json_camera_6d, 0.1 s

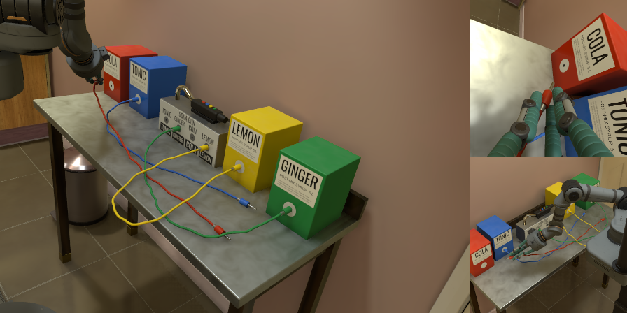R -487 -273 1335, -15 15 98, 7 -98 16, 19. Camera 605, 15 -87 -47
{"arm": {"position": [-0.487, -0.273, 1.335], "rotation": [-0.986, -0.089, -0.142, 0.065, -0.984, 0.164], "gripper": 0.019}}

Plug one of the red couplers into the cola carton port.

{"arm": {"position": [-0.497, -0.293, 1.352], "rotation": [-0.986, -0.165, 0.006, 0.163, -0.971, 0.172], "gripper": 0.009}}
